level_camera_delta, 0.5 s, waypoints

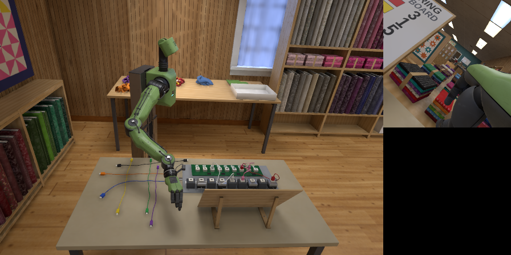R -13 832 769, 11 87 -49, 28 -49 -82, 15, tips 15 25 124, 15 68 125, 6 43 74, -10 41 66. Base. Camera 1801, 3 47 88, 100 -6 0

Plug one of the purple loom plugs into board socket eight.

R465520484488441533499t500500500i500499499m500500499r500500499 B500500500
